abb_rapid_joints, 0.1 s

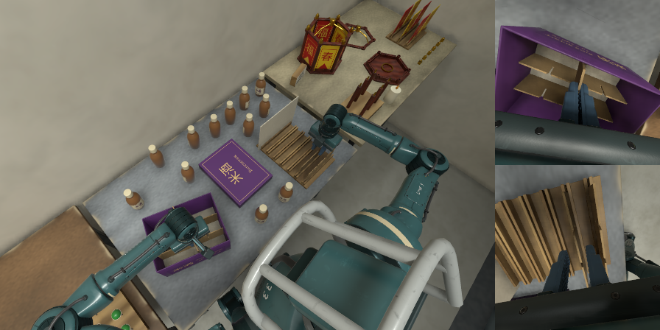R joints 58 75 -62 100 82 -89 -79, 419 -426 123, 0 0 -100, -98 -21 0, 25. L joints 89 47 -93 125 87 -87 80, 355 151 155, 0 0 -100, -2 100 0, 2. Torso joints 369. Base. Camera 130 135 1008, 38 -29 -88, -54 -84 4
T_ROB_R: MoveAbsJ [58.3,75.4,-62.0,100.3,81.9,-88.5,-78.8], vmax, fine, tool0;
T_ROB_R: g_MoveTo 24.7;
T_ROB_L: MoveAbsJ [88.9,46.7,-93.1,125.5,87.1,-87.3,80.3], vmax, fine, tool0;
T_ROB_L: g_MoveTo 1.7;
Set_torso [368.8];
Set_base [0.0,0.0,0.0];

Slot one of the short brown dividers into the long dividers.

T_ROB_R: MoveAbsJ [55.6,74.8,-63.2,100.3,80.1,-84.8,-78.1], vmax, fine, tool0;
T_ROB_L: MoveAbsJ [87.5,47.2,-94.0,125.4,85.2,-86.2,76.8], vmax, fine, tool0;
T_ROB_L: g_MoveTo 0.0;
